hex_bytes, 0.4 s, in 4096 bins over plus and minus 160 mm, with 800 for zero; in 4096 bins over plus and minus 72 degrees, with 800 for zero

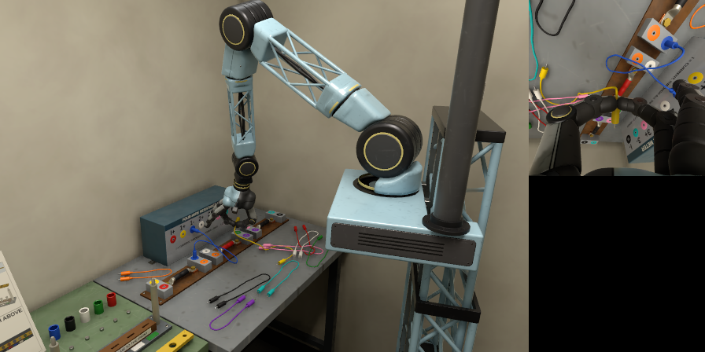R -100 680 1429, -14 96 23, -97 -18 15, 0, tips 0 -11 159, 30 100 174, 0 9 161, -30 103 172. Base. Camera 832, 0 32 95, 100 -1 0

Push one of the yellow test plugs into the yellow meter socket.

89294982E82681A4C3FFF80081B7E18007F08088007ED7E18007E8806800800800
